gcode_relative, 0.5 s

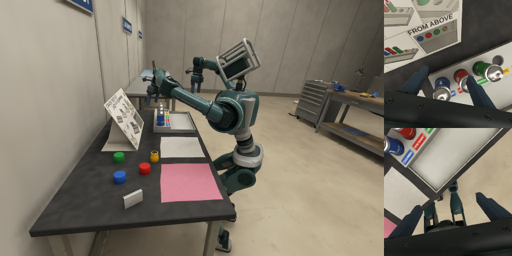R 335 -113 277, 0 0 -100, 0 -100 0, 110. L 585 59 200, 25 -2 -97, -6 -100 1, 78. Base. Camera -89 1068 541, 31 -86 -40, -92 -37 8

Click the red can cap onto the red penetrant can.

M100 (base) -12.1 49.9 16.4
